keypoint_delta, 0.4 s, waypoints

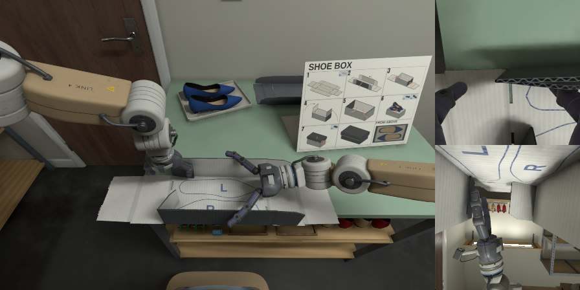R 18 484 263, -96 28 0, 1 2 -100, 126, tips 0 -103 126, 0 102 129. L -145 527 328, -6 97 21, 100 7 -2, 94, tips 0 55 146, 0 -55 147. Base. Head 0 50. Camera 1373, 0 77 64, 100 0 0

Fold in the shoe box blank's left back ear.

R501512498500498500498492500t500502501i500501499 L450492445478476536590505519t500474499i500536497 B500500500 E499500
